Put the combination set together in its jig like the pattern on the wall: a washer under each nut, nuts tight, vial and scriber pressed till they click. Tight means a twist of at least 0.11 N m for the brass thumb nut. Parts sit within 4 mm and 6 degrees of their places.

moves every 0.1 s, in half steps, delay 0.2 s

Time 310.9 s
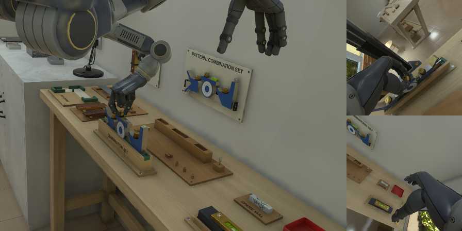C520 R533527418500600500583500556096t515488623i521606624m504606625r487607622l472604602e480505460 L464606520500600500591500542010t515464624i524439625m506440625r490458556l478458550e421535549

hold
hold
L496498498
L496496498
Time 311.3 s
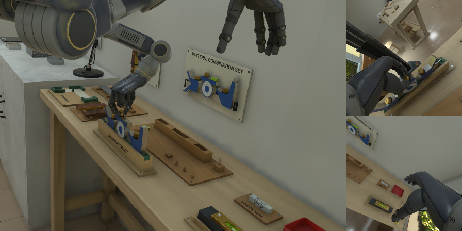C520 R533527418500600500583500556096t515488623i521606624m504606625r487607622l472604602e480505460 L464606521500600500591500541010t515464624i524439625m506440625r490458556l478458550e421535549

hold
hold
hold
L499498498500496500500t499496499i500503499m500502499
L499498498500486500500t500501500i500501500m500501500
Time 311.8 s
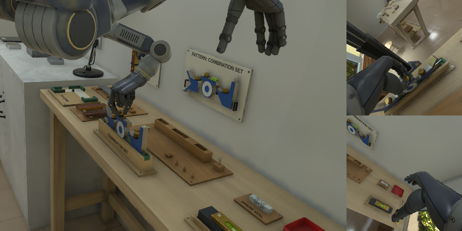C520 R533527418500600500583500556096t515488623i521606624m504606625r487607622l472604602e480505460 L463606521500600500591500542010t515464624i524439625m506440625r490458556l478458550e420535549

L497498500500448500500t500501500i500498500m500498500e466508512
L497498500502408499500t500501500
L496498501500388500500e413524523
L494498499499384498500
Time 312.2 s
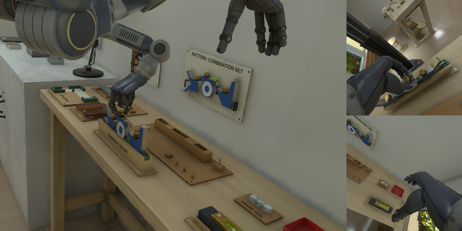C520 R533527418500600500583500556096t515488623i521606624m504606625r487607622l472604602e480505460 L464606521500600500582500557013t514467624i524439625m507440625r490458556l478458550e417536550

L497498500500384500500e389518514
L499500498500384500500i500501500
L497498497502386499500e385508496
L497498497502388499500e394494491
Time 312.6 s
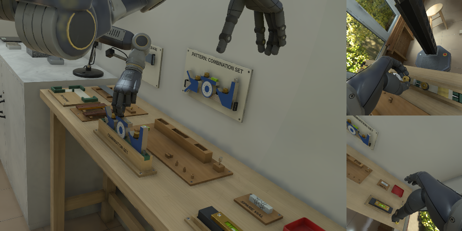C520 R532527418500600500583500556096t515488623i521606624m504606625r487607622l472604602e480505460 L463606521499600500511500599015t514467624i524437625m507438625r490458556l478458550e396541554

L497498497499398498500
L497498497499410498500
L499500498502418499500e458464496
L500500497502424499500m500502499e472472497
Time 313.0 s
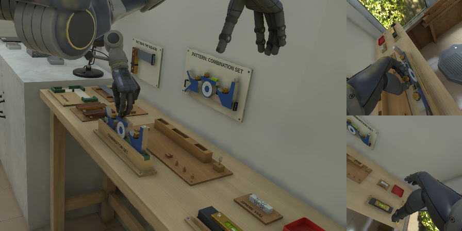C520 R532527418500600500583500556096t515488623i521606624m504606625r487607622l472604602e480505460 L463606521499600500435499576014t514467624i524438625m507437625r490458556l478458550e374541553

L498498494500430500500e470532483
L498498494498430501500e469584469
L499500498500422500500
L500500500502416499500
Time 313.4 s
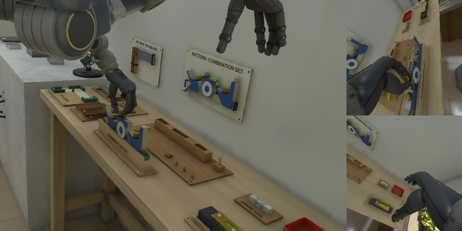C520 R533527418500600500583500556096t515488623i521606624m504606625r487607622l472604602e480506460 L463606520499600500404499529014t514467624i524438625m507438625r490458556l478458550e365539551

L502498499503408500500
L502498499501396502500
L500498497501404502500
L497500497503446500500m500500501
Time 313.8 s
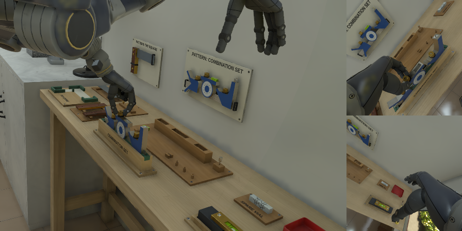C520 R532527418500600500583500556096t515488623i521606624m504606625r487607622l472604602e480505460 L463606520500600499405500468014t514467624i524438625m507438624r490458556l478458550e365561542

L499500498503482500500
L497502500501498502500m500499500
L496502498
Lt501501500i500502500m500501500r500502510l501503509
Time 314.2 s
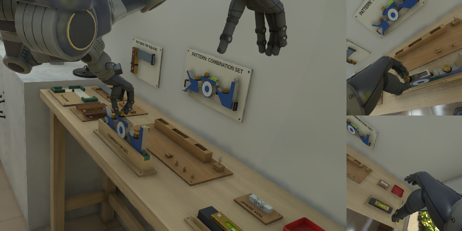C520 R533527418500600500583500556096t515488623i521606624m504606625r487607622l472604602e480506460 L463605520501600500429500430014t514467624i524438625m507439625r490458556l478458550e375573536

Lt501496499m500502500
Lt501493498i499503499m499504499r500501505l501501504
Lt501495499i499502499m500502499r500500497l500499498
L499498498500516500500t501495499m500502499r500500497
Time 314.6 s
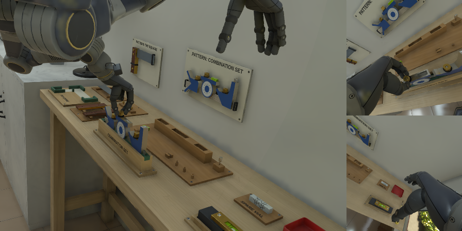C520 R533527418500600500583500556096t515488623i521606624m504606625r487607622l472604602e480505460 L463606520500600500429500430013t515467624i524439625m507439625r490460564l479461557e375573536

L499500498500556500500t501495499i500503499m500502499r500500497l500500498
L497500500498588501500r500500497l500499498
L494500499498600501500t500493498i500504499m500502499l501499498e446386550
L496500498500598500500t499492498i499505499m500503500r500499497l501499498
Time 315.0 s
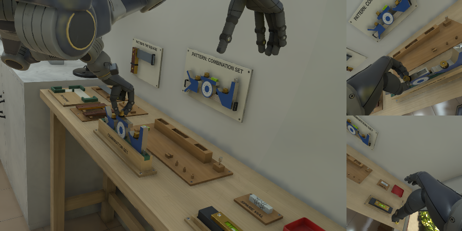C520 R533527418500600500583500556096t515488623i521606624m504606625r487607622l472604602e480505460 L463606520500600500417500444011t516466624i523439625m506440624r490460561l479460555e370569538

L500500500499586498500t499491497m500503499l500499498
L503500500499578498500i499506498
L501500502499574498500r499499498l500499498e524458519
L500498500499574498500l500500499
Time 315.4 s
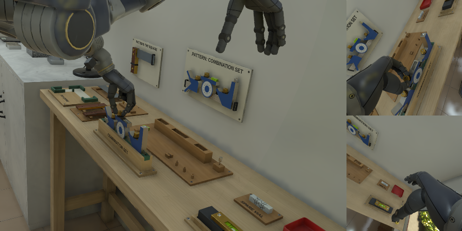C520 R532527418500600500583500556096t515488623i521606624m504606625r487607622l472604602e480506460 L462606521498600500401498511010t516465624i524439625m506441624r491459558l479459553e364545548

L499498498499578498500r499499499
L500500497499586498500
L500500497500596500500e578514513
L500500497500602500500
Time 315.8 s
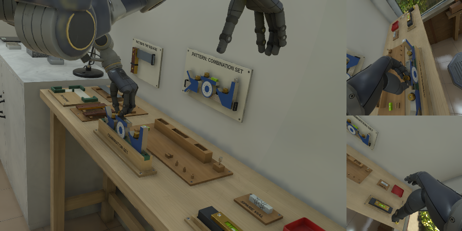C520 R533527418500600500583500556096t515488623i521606624m504606625r487607622l472604602e480506460 L463606521499600500422499562010t516464623i524439625m506441624r490458556l478458551e369541552

L502500499500604500500e607496510
L500500497500604500500
L499500498500604500500t499493498r500499500e610480498
L499500498500604500500
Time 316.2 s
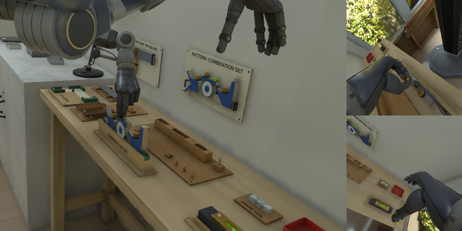C520 R533527418500600500583500556096t515488623i521606624m504606625r487607622l472604602e480505460 L463606521500600500485500599010t516464623i524439625m506441624r490458556l478458551e388543554

L499500498500604500500e600480482
L500500497500602500500
L499500498500602500500e579478476
L497500497500572500500
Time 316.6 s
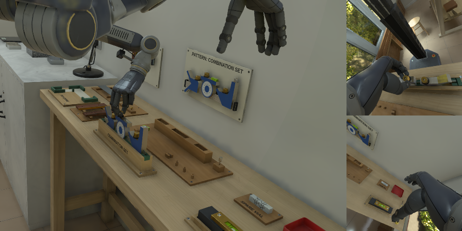C520 R533527418500600500583500556096t515488623i521606624m504606625r487607622l472604602e480505460 L463606521500600499559501581010t515465623i524439625m506441624r490457556l478458551e410539552

L497500497501530502500
hold
hold
L497500500499496498500t499495499i499503499m500502500
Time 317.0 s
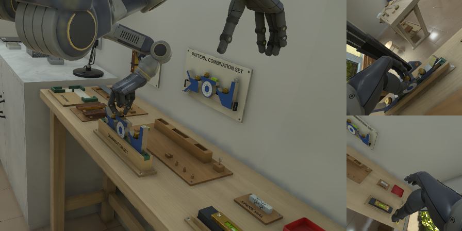C520 R533527418500600500583500556096t515488623i521606624m504606625r487607622l472604602e480505460 L463606520499600500591501541010t515465623i524439625m506441624r490457556l478458551e420536549

L497500500499484498500t500499500i500501500m500501500
L497500500502446499500t500501500i500499500m500499500e468514511
L497500500503408500500e438516520
L496500501500388500500i500499500
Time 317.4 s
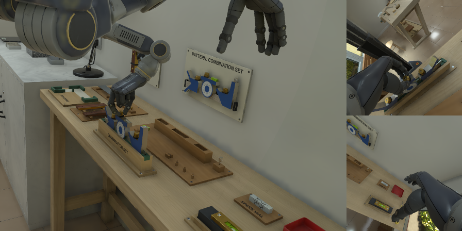C520 R533527418500600500583500556096t515488623i521606624m504606625r487607622l472604602e480505460 L463606521500600499589501545011t515466624i524439625m506440624r490457556l478458551e419536549

L496500501499384498500e399524519
L497498500500384500500i500501500
L497498497500384500500i500501500e386520503
L497498497502384499500t501499499m500501499e382512496
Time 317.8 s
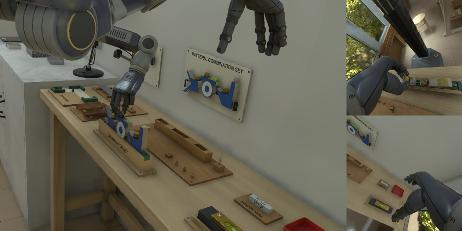C520 R533527418500600500583500556096t515488623i521606624m504606625r487607622l472604602e480505460 L463606521499600500533500594013t514467624i524438625m506439624r490457556l478458551e402541553

L499498498502386499500e390502490
L499498498499396498500
L499498498499408498500m500503499e431482489
L499498498502414499500t500500501
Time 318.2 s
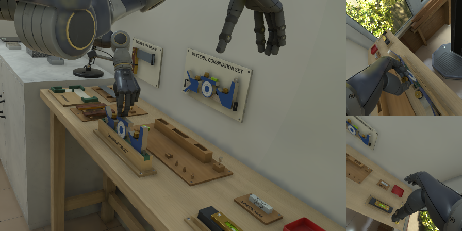C520 R532527418500600500583500556096t515488623i521606624m504606625r487607622l472604602e480505460 L463606521499600501450499587014t515467623i524439625m506437625r490457556l478458551e378543553

L497500497502420499500m500503499e459506485
L498500494500424500500m499504499e462564469
L499500496500420500500e474586462
L500500500503416500500
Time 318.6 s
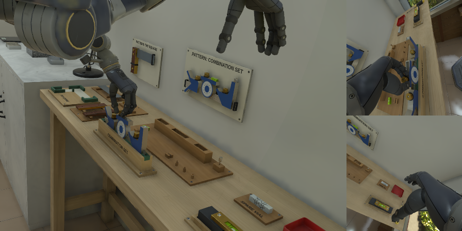C520 R533527418500600500583500556096t515488623i521606624m504606625r487607622l472604602e480505460 L463606521499600500408499539014t515467624i524439625m507438624r490457556l478458551e366541550

L500498500503412500500t500499499i500499500
L501498502502402499500
L501498502502392499500
L499498498503420500500
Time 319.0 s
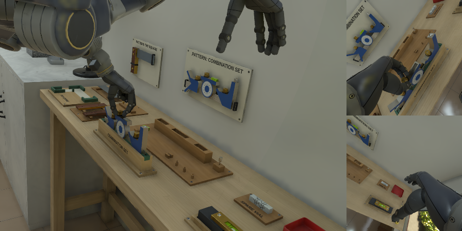C520 R532527418500600500583500556096t515488623i521606624m504606625r487607622l472604602e480505460 L462606520499600499402499478013t515467624i524439625m506439624r490457556l478458551e363560542

L497498497501464502500m501500500
L499500498501492502500m501498500
hold
Lt500503501m500499502r500502505l501502504
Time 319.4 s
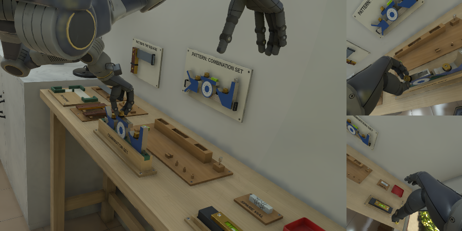C520 R533527418500600500583500556096t515488623i521606624m504606625r487607622l472604602e480505460 L463606520500600499428500430012t515467623i524438625m506441624r490457556l478458551e374576533

Li500504500m500502502r500503510l501503509
hold
Lt500499500i500499500m500500499l500500504
Lt501493499i499500500m500501499r500499500l500499500
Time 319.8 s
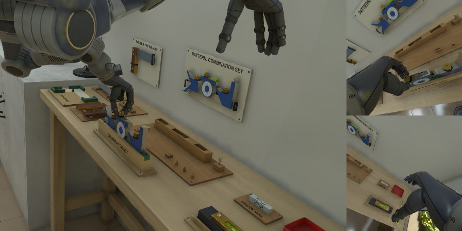C520 R532527418500600500583500556096t515488623i521606624m504606625r487607622l472604602e480505460 L463606521500600500429500430015t515469624i524438625m507439625r490459561l479461555e374576534

Lt501491498i499502499m500502499r500500497l501500497
L499498498500502500500t501494498i499503499l501500497
L499500498500532500500i500504499m499503499r500500497
L500500500500572500500t501494499m499504499r500500497l501500497e441434538
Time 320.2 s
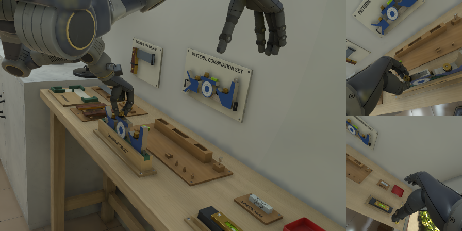C520 R533527418500600500583500556096t515488623i521606624m504606625r487607622l472604602e480505460 L463606520499600500428500430011t515466624i524439625m507441625r490460565l479461559e374576534

L499500498500594500500t500493499i499504499
L496500498500600500500t500492498i499505499r500500497l500500498
L496500498497594500500t500490497i499506498m500503499r500499497l500500498
L499500498497584500500l500499498
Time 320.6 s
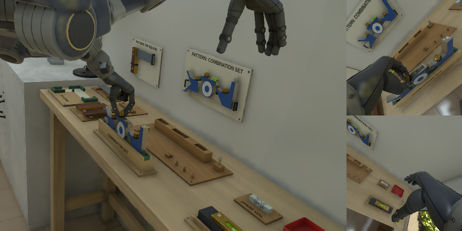C520 R533527418500600500583500556096t515488623i521606624m504606625r487607622l472604602e480506460 L463606521499600500405499468010t516466624i524439625m506443625r490460561l479461555e365564540

L502498499499578498500i499507498m500503499r500499498l500499498
L502498499499578498500r500499498
L500498500499578498500
L499498498500584500500t499490497r500499499l500499499
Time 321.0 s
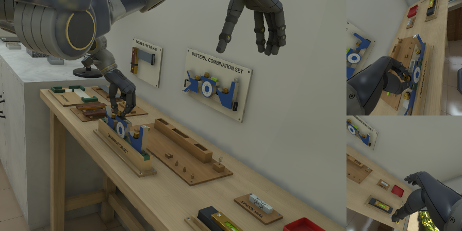C520 R533527418500600500583500556096t515488623i521606624m504606625r487607622l472604602e480506460 L463606521499600500405499532009t515465624i524439625m506443624r490459558l479460552e365543549

L500498497500594500500
L500498497499602498500e590506514
L500500497499604498500i499508497m500504498r499499499l500499500
L500498497500604500500e607488507
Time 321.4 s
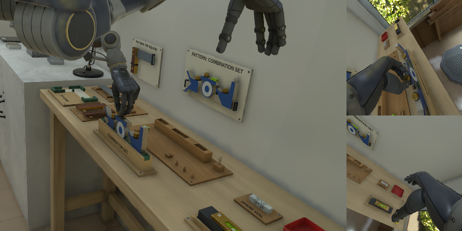C520 R532527418500600500583500556096t515488623i521606624m504606625r487607622l472604602e480506460 L463606521499600501442499582008t515464624i524439626m506443625r490458556l478459551e375545552

L499498496501604502500
L499498498500602500500e606478493
L499498498500602500500
L497498497502604499500e591476482
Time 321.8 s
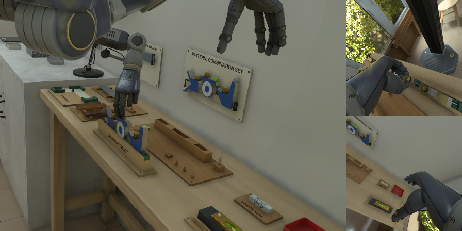C520 R533527418500600500583500556096t515488623i521606624m504606625r487607622l472604602e480506460 L463606521500600500516500599008t514465624i524439625m506444624r490457556l478458551e397543554

L497498497500604500500
L499498498501586502500e566480479
L499498498501546502500
L497498497500514500500
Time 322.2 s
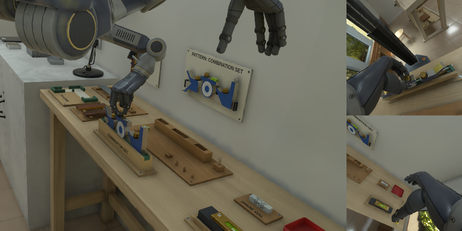C520 R533527418500600500583500556096t515488623i521606624m504606625r487607622l472604602e480505460 L463606521500600500581500559008t514465624i524440625m506444624r489457556l478458551e416538550

hold
hold
L497498500500496500500t501492498i498506498m500502499
L499498498500484500500t501497499i499502499m500501499
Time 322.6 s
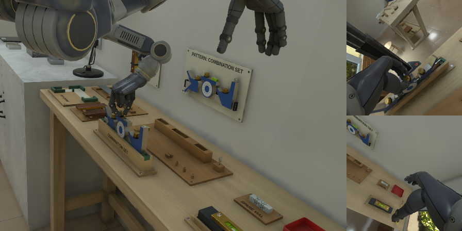C520 R533527418500600500583500556096t515488623i521606624m504606625r487607622l472604602e480506460 L464606521500600500591500541008t514465624i524440625m506444624r489457556l478458551e420537549

L499498498500446500500t500501500i500499500m500499500e469514510
L497500500502406499500t500502500i501498500m500498500e438516520
L496500501502388499500t501502500i501497500m500498500
L494498502500384500500i500498500e399524519
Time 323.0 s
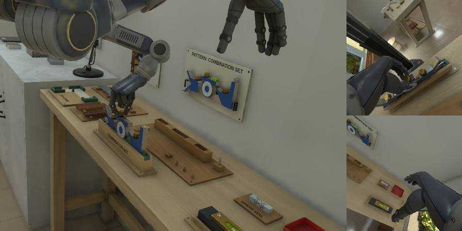C520 R533527418500600500583500556096t515488623i521606624m504606625r487607622l472604602e480505460 L464606521499600500582500557010t513466624i524439625m506442625r489457556l478458551e417538550

L496498501499384498500i500501500
L499498498500384500500i500501500e388524502
L499500498500384500500e387514495
L497500497502386499500
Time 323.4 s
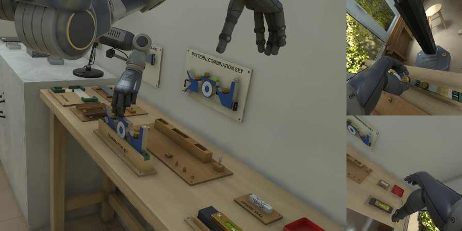C520 R532527418500600500583500556096t515488623i521606624m504606625r487607622l472604602e480505460 L463606521500600500512500599015t514468624i525437625m506439625r489457556l478458551e396543554

L497498497500396497500m500502499e408496486
L497498497500406497500
L499498498502412499500
L499500496500416500500e457524479
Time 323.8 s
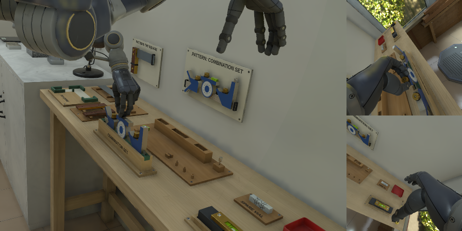C520 R533527418500600500583500556096t515488623i521606624m504606625r487607622l472604602e480506460 L463606521499600500435499576015t514468624i525438625m506439625r489457556l478458551e373544552

L499498496499420498500e464576460
L499498496500418500500m500502499
L499498498503412500500e500590456
L500498497502406499500m500501500
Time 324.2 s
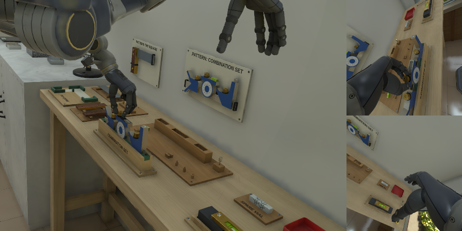C520 R533527418500600500583500556096t515488623i521606624m504606625r487607622l472604602e480506460 L463606521499600500403499523015t514468624i525437625m506440624r489457556l478458551e363550547

L502498499502398499500m500499500
L502498499503396500500
L500498497501432502500
L497502497501474502500
